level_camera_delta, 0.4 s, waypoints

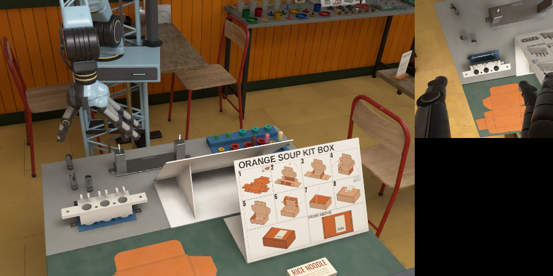R -309 695 1053, 0 100 0, 100 0 9, 152, tips 0 -93 176, 30 124 157, 0 90 178, -30 124 157. Base. Camera 1786, 2 55 83, 100 -3 0

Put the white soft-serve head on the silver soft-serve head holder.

R501498496500516500481t500514500m500486500
